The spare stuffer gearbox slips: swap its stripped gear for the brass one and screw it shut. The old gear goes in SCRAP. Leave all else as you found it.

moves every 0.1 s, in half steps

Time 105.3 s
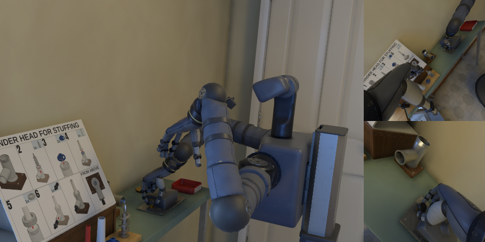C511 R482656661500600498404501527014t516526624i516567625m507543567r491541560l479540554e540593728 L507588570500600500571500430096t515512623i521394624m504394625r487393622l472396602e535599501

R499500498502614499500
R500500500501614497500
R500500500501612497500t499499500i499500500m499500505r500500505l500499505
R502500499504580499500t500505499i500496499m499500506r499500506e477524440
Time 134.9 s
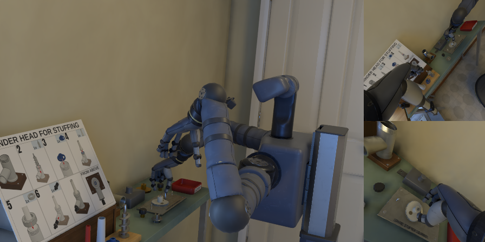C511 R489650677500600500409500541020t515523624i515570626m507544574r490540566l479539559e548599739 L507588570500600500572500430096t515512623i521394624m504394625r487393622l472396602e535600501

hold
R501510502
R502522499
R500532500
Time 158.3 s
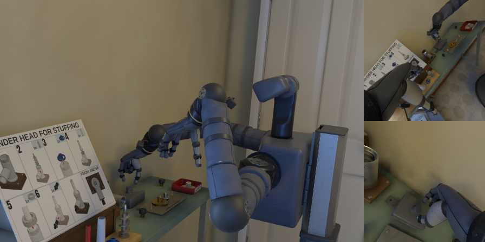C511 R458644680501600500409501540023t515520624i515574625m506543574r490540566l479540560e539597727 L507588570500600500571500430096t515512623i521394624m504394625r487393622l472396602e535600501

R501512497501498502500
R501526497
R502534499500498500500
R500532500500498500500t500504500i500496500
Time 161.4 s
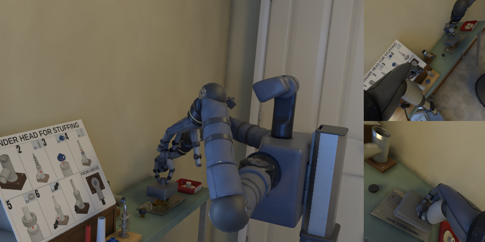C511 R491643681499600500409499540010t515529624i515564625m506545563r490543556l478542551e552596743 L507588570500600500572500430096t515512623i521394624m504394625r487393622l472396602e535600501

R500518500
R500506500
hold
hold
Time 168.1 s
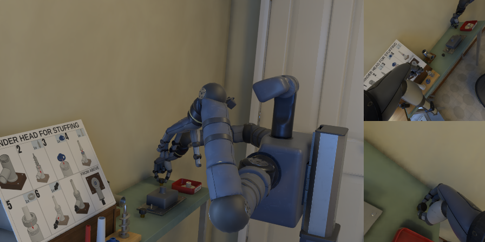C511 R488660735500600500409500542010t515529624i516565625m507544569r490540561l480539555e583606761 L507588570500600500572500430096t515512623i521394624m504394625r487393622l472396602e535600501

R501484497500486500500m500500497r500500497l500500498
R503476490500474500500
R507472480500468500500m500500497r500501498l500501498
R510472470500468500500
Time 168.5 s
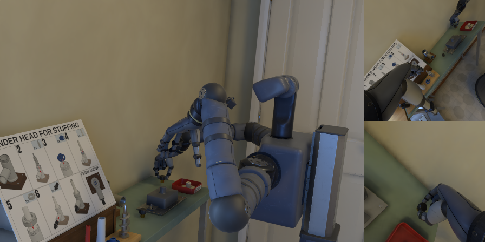C511 R489654732500600500403500524011t515529624i516565625m507544565r491540558l479540552e585605762 L507588570500600500571500430096t515512623i521394624m504394625r487393622l472396602e535600501

R515472460500468500500
R518474451500468500500m500501498r499501499l500501499
R520476441498468501500e504484499
R524478433498468501500
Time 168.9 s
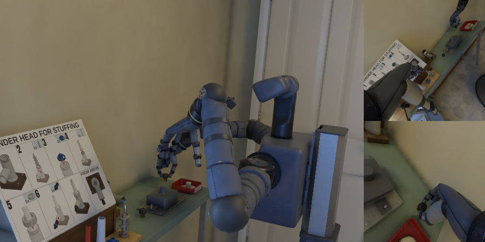C511 R493649721500600500400500501011t515529624i516565625m507545563r490541557l479541551e587602762 L507588570500600500571500430096t515512623i521394624m504394625r487393622l472396602e535600501

R525482431500468500500r500501499l500501500
R524488429500468500500
R523496431499466498500
R522504438499466498500
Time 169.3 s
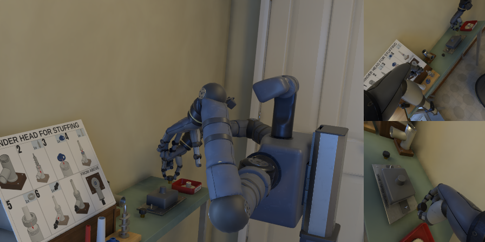C511 R498647706500600501403500476011t515529624i516565625m507545563r490542556l478542551e586601762 L507588570500600500572500430096t515512623i521394624m504394625r487393622l472396602e535600502

R515514456498468501500
R510522470498470501500
R506520487500482500500
R503514497
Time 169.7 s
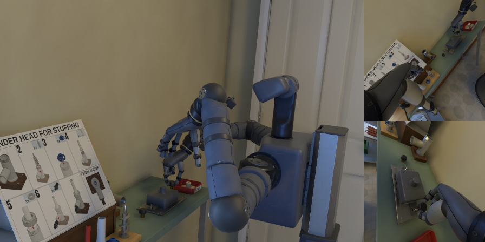C511 R500651701500600501408500460011t515529624i516565625m507545563r490542556l478542551e584603761 L507588570500600500571500430096t515512623i521394624m504394625r487393622l472396602e535600502

R500506500
R500502500
hold
hold
hold
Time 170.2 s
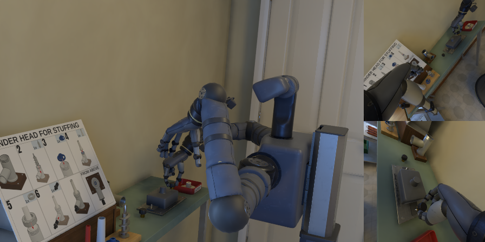C511 R500652701500600500408500460011t515529624i516565625m507545563r490542556l478542551e585604761 L507588570500600500571500430096t515512623i521394624m504394625r487393622l472396602e535600502

R503502501497498499500
R504506500
R502508499
R500508500
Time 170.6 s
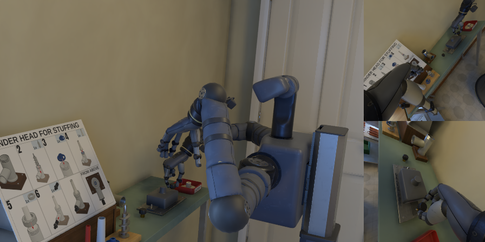C511 R500653701500600499409500459011t515529624i516565625m507545563r490542556l478542551e585604762 L507588570500600500572500430096t515512623i521394624m504394625r487393622l472396602e535600502

R500508500
R500508500
R502508499
R500508500
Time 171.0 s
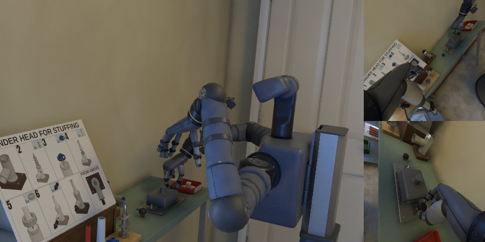C511 R500655701500600499409500459011t515529624i516565625m507545563r490542556l478542551e585605762 L507588570500600500572500430096t515512623i521394624m504394625r487393622l472396602e535600502

R500508500
R500506500
hold
hold
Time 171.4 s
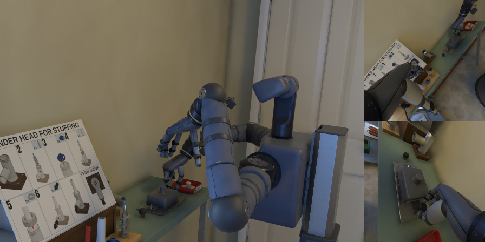C511 R500656701500600499409500459011t515529624i516565625m507545563r490542556l478542551e585606762 L507588570500600500571500430096t515512623i521394624m504394625r487393622l472396602e535600502

R502502499502536499500
R502502499502572499500
R502500499500590500500
R500500500500600500500
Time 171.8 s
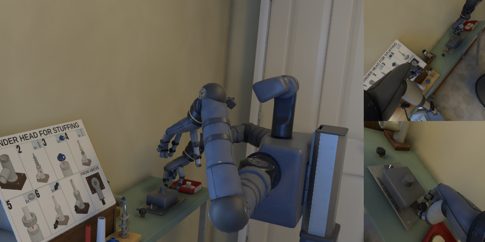C511 R500656701500600499400500509011t515529624i516565625m507545563r490542556l478542551e581606760 L507588570500600500572500430096t515512623i521394624m504394625r487393622l472396602e535600501

R500502500500608500500
R500500500502612499500
R501500497501614497500e399498442
R501500497501614497500e401466437
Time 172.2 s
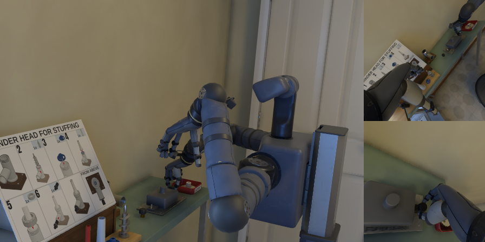C511 R500656701500600498439501579011t515529624i516565625m507545563r490542556l478542551e563607751 L507588570500600500571500430096t515512623i521394624m504394625r487393622l472396602e535600502

R502500499504598499500t501511497i501488497e422444440
R500500500504554499500t500502500i500498500e455456461
R500500500502500499500t500499500i500501500e495458493
R500500500499442498500t500498500i500502500e535452525
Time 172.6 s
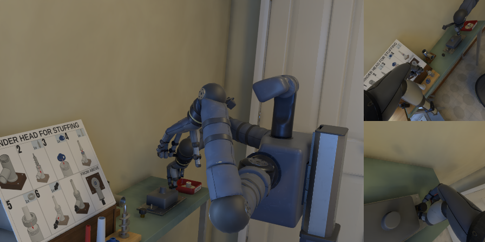C511 R500656701500600500459500591013t515528624i515567626m507545563r490542556l478542551e553597744 L507588570500600500571500430096t515512623i521394624m504394625r487393622l472396602e535600501

R501500502497404499500
R501500502498390501500t500499500
R503498501499386503500
R500498500501388502500e593498548
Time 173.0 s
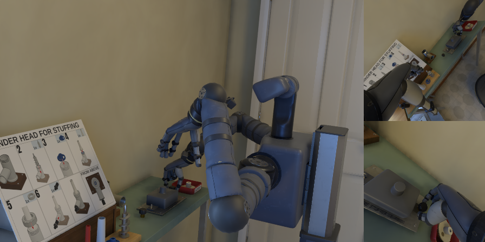C511 R500656701501600500406501534015t515527624i515568625m507545563r490542556l478542551e570593755 L507588570500600500571500430096t515512623i521394624m504394625r487393622l472396602e535600502

R500498500499394503500t500499500m500500501r500500501
R500498500498406501500
R501500502498416501500m500499504r500499502l500499502e539492513
R498498501499432503500t501502500i500497500m499499511r500498509l501497508e521478505
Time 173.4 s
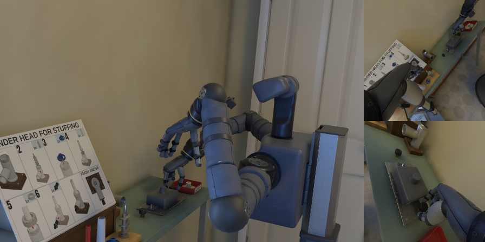C511 R500656701501600500405501469015t515526624i515568625m507544565r490541558l478541552e582592760 L507588570500600500572500430096t515512623i521394624m504394625r487393622l472396602e535600502

R496496501497464503500t500505499i500495499m500499509
R498498501498504501500t501511498i501489497m500500504r500500504l500499503
R500500500499542498500t501514497i502486496m500500497r500500497l500501498
R500500500502568499500t501510498i501491498r500500497l501500497
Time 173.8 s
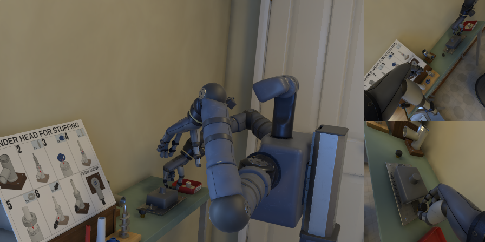C511 R500656701501600499402501479011t514529624i516565625m506543570r490540563l479539557e583590760 L507588570500600500572500430096t515512623i521394624m504394625r487393622l472396602e535600501

R500500500500582500500t501510498i501490498m500500497r500500497l501501498
R500500500500594500500t502512497i501488497m500500497r500500497l501501498
R500500500502602499500t502515496i502485495m500500497l500500498
R498500501502608499500t503516495i503483494m500500497r500500497l500500498
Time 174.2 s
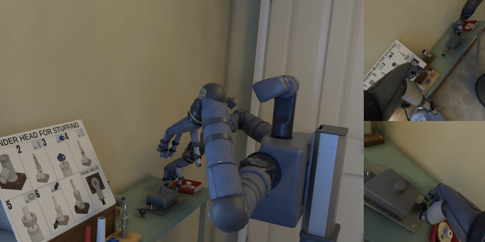C511 R500656701500600499412501547011t515529624i515565625m506543567r490540560l479540554e572590755 L507588570500600500572500430096t515512623i521394624m504394625r487393622l472396602e535600501

R500500500502612499500t503518494i503482493m500500497r500501497l500500498
R500500500502614499500i503483494l500501498
R499500498503600497500t501512497i501489497r500500499l500500499e421484433
R501498497503556497500t500503500i500497500m500500501r500499501l500500501
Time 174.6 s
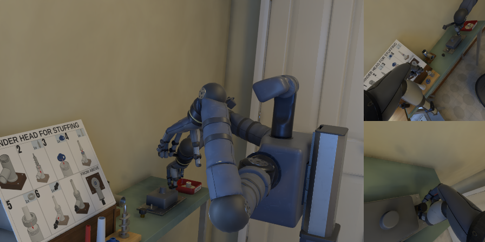C511 R500656701500600499467501594011t514529624i516565625m507543564r491541557l479540552e554590743 L507588570500600500571500430096t515512623i521394624m504394625r487393622l472396602e535600501

R502498499502504499500t500498500i500501500
R503500501500446500500t501497500i500502500
R501500502500406500500m500500501
R503500501500390500500
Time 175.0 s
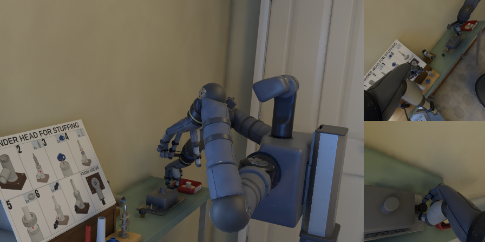C511 R500656701500600500437500578015t515526624i516568625m507543566r491540558l479540553e559587747 L507588570500600500571500430096t515512623i521394624m504394625r487393622l472396602e535600501

R502500499500386500500i500499500e595498560
R500500500498384501500t500499500m500500502r500500502l500500501
R500498500498390501500i500499500l500500502e582496537
R501498502498408501500m500500502
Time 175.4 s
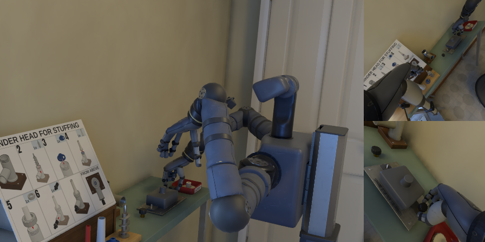C511 R500656701501600500400501498015t515525624i516567625m507543568r491540560l478540554e577587757 L507588570500600500572500430096t515512623i521394624m504394625r487393622l472396602e535600501

R501498502498422501500i500500499r500500501
R500500500498432501500t500503500i499500500m500500507r499500506l501499505
R498498501497460503500t500504500i499501500e511496502
R498500501498492501500i499502500
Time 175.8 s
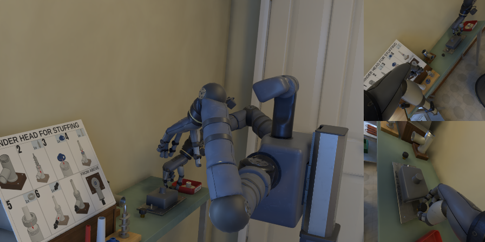C511 R500656701500600500408500461014t515527624i515567625m507543573r490540565l479539559e583586759 L507588570500600500572500430096t515512623i521394624m504394625r487393622l472396602e535600501

R500500500500530500500i501498500m500501501l500500501e496516501
R500500500502560499500t501509498i502489498m500501498r500501498l500500498e488530502
R500500500500576500500t502517495i503482495m500500497r500500497
R497500499500588500500t503518494i503481494m500500497l501500497
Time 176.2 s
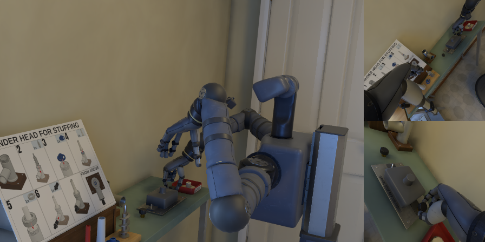C511 R500656701501600499400501503011t514529624i516566625m507544572r490540564l479539558e580590759 L507588570500600500571500430096t515512623i521394624m504394625r487393622l472396602e535600501

R499500498500598500500t503519494i502481494m500500497r500500497l501501497
R500498500502606499500m500500497r500500497
R498498501502612499500m500500497l500500498e403492442
R498498501502614499500m500500497r500500497l500500498
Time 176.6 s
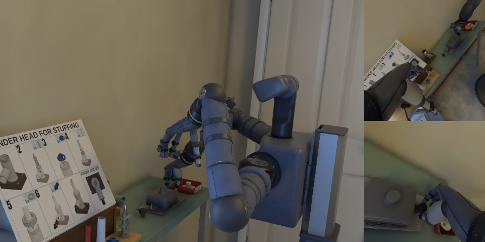C511 R500656701500600498432501573011t514529624i515565625m507544568r490540561l479540555e564589751 L507588570500600500572500430096t515512623i521394624m504394625r487393622l472396602e535600501

R500498500504612499500e414486430
R502498499504576499500m500500497r500501497l500501498e443478447
R502498499504532499500
Rm500500497r500501498l500501498
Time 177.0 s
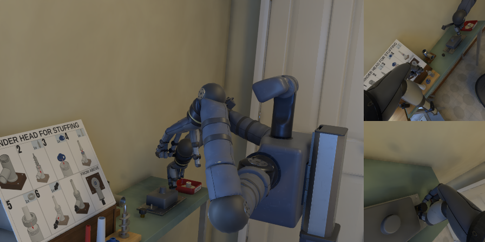C511 R500656701500600500470500595011t514529624i515565625m507544565r490541558l478541553e552587741 L507588570500600500571500430096t515512623i521394624m504394625r487393622l472396602e535600501

hold
Rt502516495i502484495m500501499r500501499
Rt501507498i501493498
R500498500500496500500t499500500i500501500m500500501r500500501l500500501
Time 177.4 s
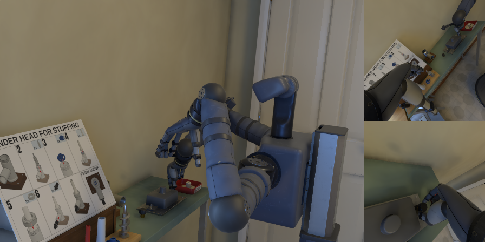C511 R500656701500600500470500595012t514529624i515566625m507544564r490541557l478541552e552587740 L507588570500600500571500430096t515512623i521394624m504394625r487393622l472396602e535600501

R500498500498460501500t500498500i500502500
R500500500498418501500t500498500i500502500
R503500501498394501500
R503500501498386501500
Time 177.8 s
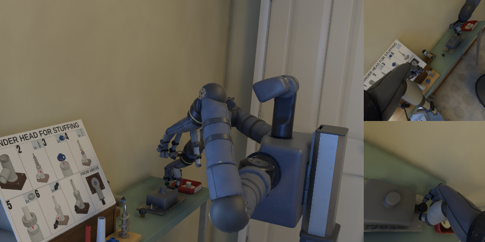C511 R500656701501600499421501561015t514526624i515568625m507544565r490541558l478541553e562586749 L507588570500600500571500430096t515512623i521394624m504394625r487393622l472396602e535600501

R503498501498384501500t500499500m500500501r500499501l500499501e598502557
R502500499499386503500i500499500m500500502e588494542
R500498500499400503500i500500501m500499505r500499504l500500502
R500498500499418503500t501499500i500501500m500500506r500500503l500500503
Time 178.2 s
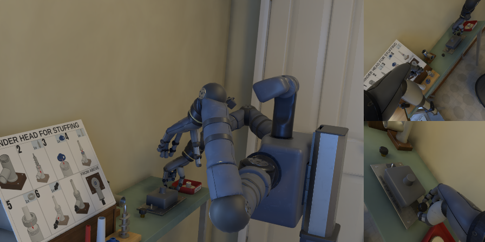C511 R500656701501600500401501489015t514526624i515568626m507543568r490540560l478540554e579585758 L507588570500600500572500430096t515512623i521394624m504394625r487393622l472396602e535600501

R500500500498428501500i500501500m500500502r500501503
R498500501498448501500t501504501i500495500m499501505r500500505l501499505e515494505
R496498501t500504500i500495500m499500504l501499504
R500500500498512501500t500504500r500500503
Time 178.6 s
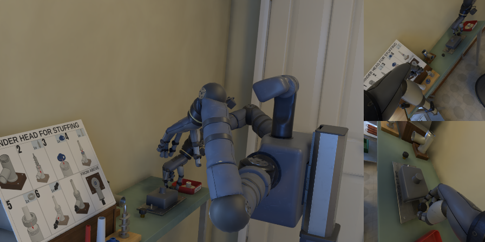C511 R500656701501600500408501462013t515527625i515566626m506543573r490540566l478539559e582585759 L507588570500600500571500430096t515512623i521394624m504394625r487393622l472396602e535600501

R502500499500544500500t500504499i500495499e493508498
R500500500500566500500t502512497i502488496m500500498r500501498l500500498
R500500500500578500500t503517495i503482494m500500497r500500497l501500497
R498500501502590499500i503482494m500500497
